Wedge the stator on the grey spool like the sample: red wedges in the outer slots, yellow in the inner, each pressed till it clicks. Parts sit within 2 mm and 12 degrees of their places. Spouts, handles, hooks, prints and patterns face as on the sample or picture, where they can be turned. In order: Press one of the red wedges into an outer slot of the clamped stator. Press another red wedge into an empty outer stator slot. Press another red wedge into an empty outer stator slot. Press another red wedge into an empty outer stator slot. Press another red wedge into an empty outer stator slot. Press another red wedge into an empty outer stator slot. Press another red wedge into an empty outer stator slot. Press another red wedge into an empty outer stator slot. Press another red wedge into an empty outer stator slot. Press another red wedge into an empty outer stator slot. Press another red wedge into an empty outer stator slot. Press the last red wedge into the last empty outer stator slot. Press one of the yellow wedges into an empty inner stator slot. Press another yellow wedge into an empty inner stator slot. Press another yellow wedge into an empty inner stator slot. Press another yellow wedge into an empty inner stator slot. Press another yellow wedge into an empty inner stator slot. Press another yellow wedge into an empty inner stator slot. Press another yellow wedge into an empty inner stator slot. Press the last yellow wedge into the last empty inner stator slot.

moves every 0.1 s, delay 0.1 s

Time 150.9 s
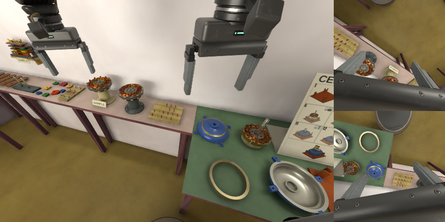C543 R528542310500600500401500486110e586467272 L422553352500600500401500487110e415488288 E492543

hold
R500498500 L500498500
R500492500e500492500 L500492500e500492500
R500484500e500484500 L500484500e499484500
R500477499e500477500 L500476500e501477500
R500472499e499476498 L500472499e504475500
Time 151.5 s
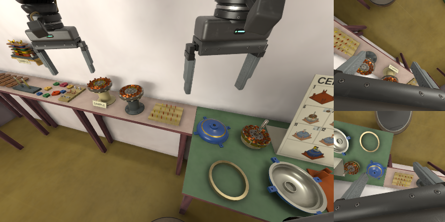C543 R528541310500600500401500486110e586466272 L422552352500600500401500486110e415487288 E492543

R500472500e499476497 L500472499e504475500
R500475500e499477499 L500476500e501477500
R500478500e500478500 L500477500e501478500
R500478500e500478500 L500478501e500478500
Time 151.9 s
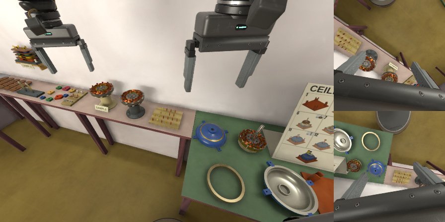C543 R527540310500600500401500486110e586467271 L422551352500600500401500486110e417487288 E492543

R500478500e500478500 L500478500e500478500
R500479499e500478501 L500479500e499478500
R500479499e500478501 L500479499e499478500
R500481500e501479502 L500481500e497479500
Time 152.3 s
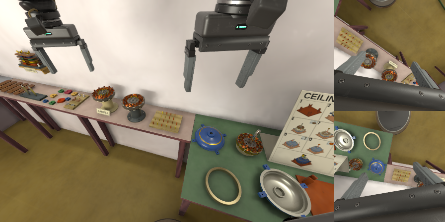C543 R527540309500600500401500486110e586466271 L422551352500600500401500486110e416486288 E492543

R500486500e502482504 L500486500e494482501
hold
hold
hold
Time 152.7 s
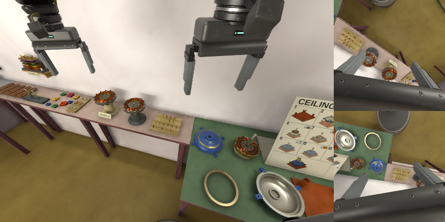C543 R528542309500600500401500486110e586468273 L422553352500600500401500487110e415488289 E492543

hold
hold
hold
B500500502
